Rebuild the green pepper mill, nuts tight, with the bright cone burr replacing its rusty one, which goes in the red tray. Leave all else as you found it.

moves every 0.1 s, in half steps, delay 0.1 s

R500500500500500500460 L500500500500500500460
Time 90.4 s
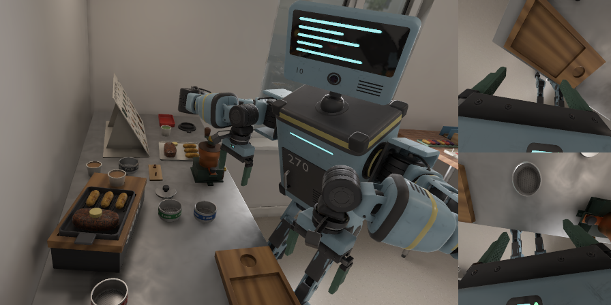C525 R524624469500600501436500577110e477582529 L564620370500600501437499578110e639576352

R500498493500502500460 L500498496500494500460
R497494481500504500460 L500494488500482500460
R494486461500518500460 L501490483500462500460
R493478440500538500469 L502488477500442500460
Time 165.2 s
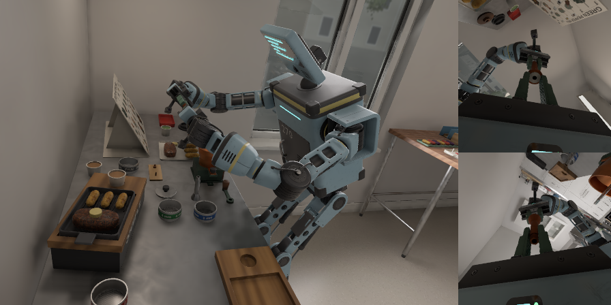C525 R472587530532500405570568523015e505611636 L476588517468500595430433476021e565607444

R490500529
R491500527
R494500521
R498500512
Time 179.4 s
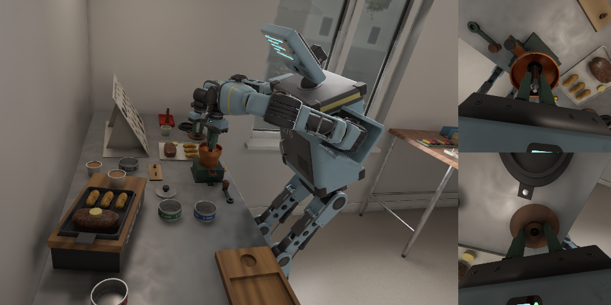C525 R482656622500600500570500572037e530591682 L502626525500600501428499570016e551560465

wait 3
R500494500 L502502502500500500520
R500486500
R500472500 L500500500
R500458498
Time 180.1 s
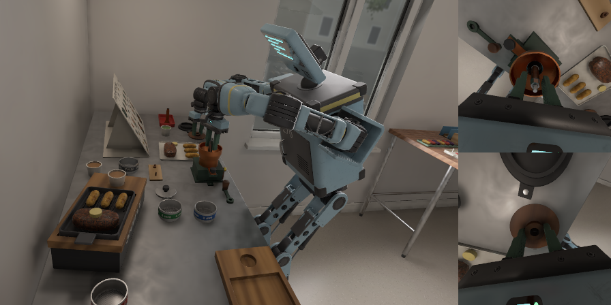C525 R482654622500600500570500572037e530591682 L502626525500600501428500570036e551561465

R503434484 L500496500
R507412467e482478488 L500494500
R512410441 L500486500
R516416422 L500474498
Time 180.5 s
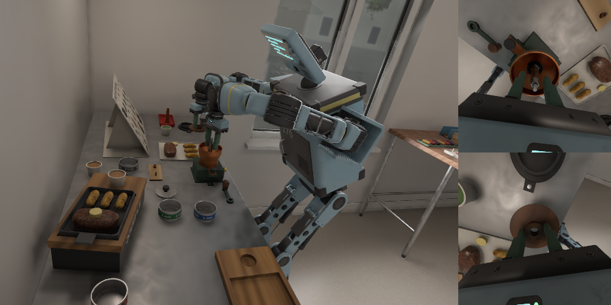C525 R483640618500600500569500572037e528588681 L502626525500600501428499570036e551560465

R518428408 L498452498e507472505
R522438400 L501436496500500500510e512466502
R523448394 L509434487500494500500e518464493
R523454393 L518448469500486500500
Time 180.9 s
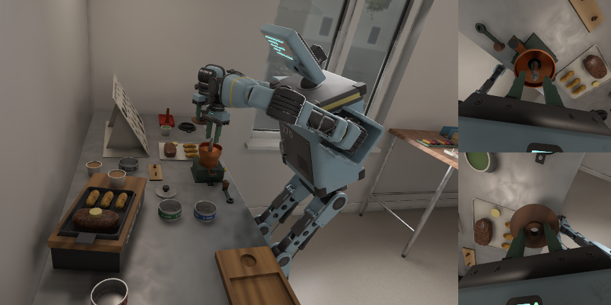C525 R487624599500600501569500572037e516585669 L502616525499600501428499570037e553555465

R522456390498500500500e449472408 L532478443500472500500
R522464388e457458408 L546514422500456500500
R522468388e464456403 L550540412500448500500
R525470387e470464396 L552558412500444500500
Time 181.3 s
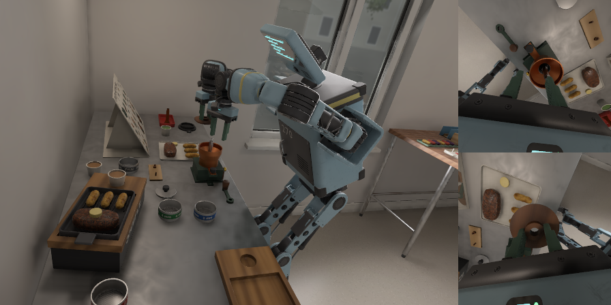C525 R492615575501600500569499572037e504578649 L509611513499600500415499553046e561551455

R525474387e480458398 L549570416500442498500
R525480387e488456396 L547578420500442498500
R523482384 L543584427500444500500
R523488386 L540590434500444500500
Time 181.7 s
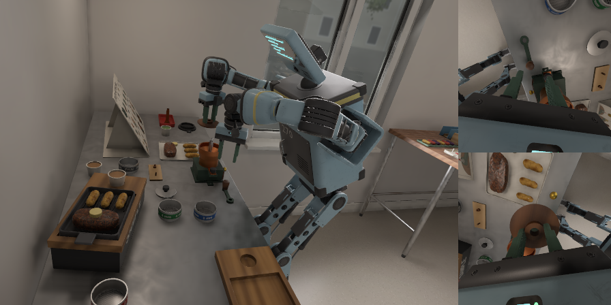C525 R498609550501600501569499572037e500569626 L520625494500600500401500512046e572555439

R521496396 L531586449500452500500
R517504414 L521578465500466500500
R511512443 L512558482500482500500e504522491
R506516471 L504536493500492500500
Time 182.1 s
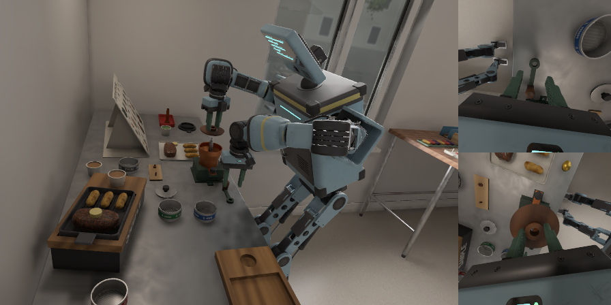C525 R502608528501600501569499572037e501567604 L527644483500600500403500477046e579564431

R502512490 L500516500
hold
hold
L500500500
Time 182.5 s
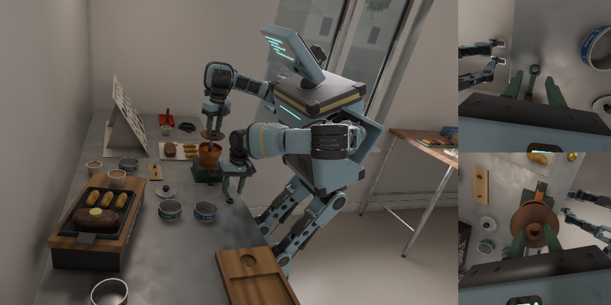C525 R503610524501600500569499572037e501568600 L527649482500600500404500473046e578566431

R500502500
R500510500 L500506500
R500522500 L498514500
R500532500 L498524498
R498536500 L500530498
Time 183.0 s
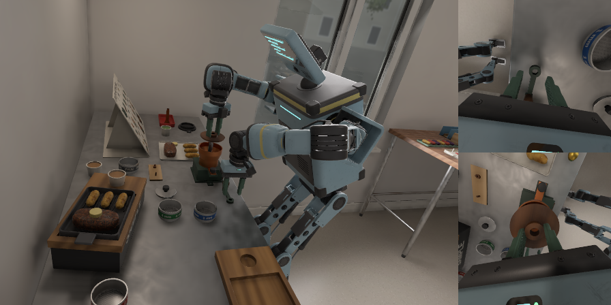C525 R503613524501600500569499572037e501570600 L527651482500600500404500474046e578567431

R498538500 L500528498
R500536500 L500524500
R500528500 L500518502
R500520502 L500510500
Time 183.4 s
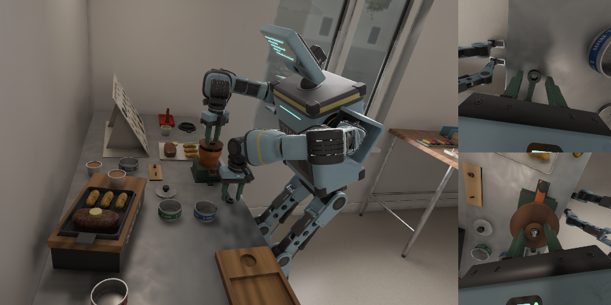C525 R503621523501600500569499572037e500574600 L527657482500600500404500473046e577570431

R500510502 L500504500
L500502500
L500500500500500500460
L500500500500500500460
